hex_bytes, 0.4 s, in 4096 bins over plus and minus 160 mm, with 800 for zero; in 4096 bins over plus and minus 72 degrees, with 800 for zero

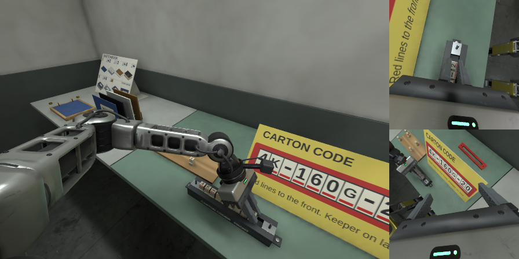R 451 159 129, -23 79 57, 93 0 37, 110. L 155 422 232, 46 82 -34, -59 0 -81, 14. Base. Head 29 34. Camera 473, 0 55 83, 100 0 0

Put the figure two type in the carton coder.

8008008008008008000008038007F9800800800B70800800800800800
